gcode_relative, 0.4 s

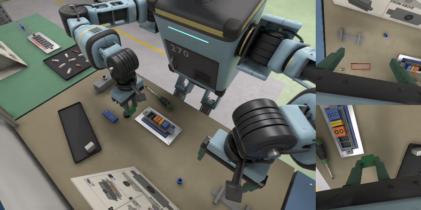R 421 -49 987, 2 -1 -100, 100 3 2, 31. L 451 327 1067, 0 0 -100, 0 -100 0, 110. Base. Camera 656 293 1504, -47 -41 -78, -65 76 -1

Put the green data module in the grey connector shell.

T1 G91 G1 X-60.1 Y45.4 Z-25.6 A-0.1 B-0.1 C-1.9 S0.0
